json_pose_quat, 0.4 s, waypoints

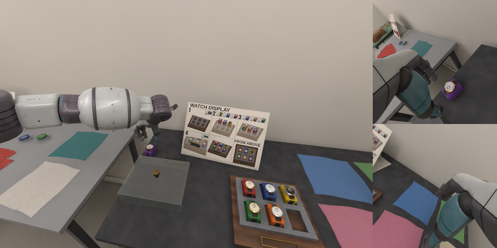R 538 -634 1178, 0 0 -100, 100 0 0, 119, tips 21 -13 152, 30 130 154, 6 130 155. L 737 303 979, 0 -1 -100, -37 -93 1, 61, tips 21 -17 153, 30 -98 155, 6 -99 155. Base. Head 10 35. Camera 189 15 1485, 81 14 -57, 17 -98 0
{"right": {"position": [0.538, -0.634, 1.178], "rotation": [0.000, 0.707, 0.707, 0.000], "gripper": 0.119, "thumb": [0.021, -0.013, 0.152], "index": [0.030, 0.130, 0.154], "middle": [0.006, 0.130, 0.155]}, "left": {"position": [0.737, 0.303, 0.979], "rotation": [0.003, 0.982, -0.189, -0.002], "gripper": 0.061, "thumb": [0.021, -0.017, 0.153], "index": [0.030, -0.098, 0.155], "middle": [0.006, -0.099, 0.155]}, "base": [0.000, 0.000, 0.000], "head": [0.174, 0.610]}

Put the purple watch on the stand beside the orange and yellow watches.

{"left": {"position": [0.774, 0.325, 0.954], "rotation": [-0.001, 0.998, -0.059, 0.001], "gripper": 0.060, "index": [0.030, -0.097, 0.155], "middle": [0.006, -0.098, 0.155]}, "head": [0.176, 0.604]}
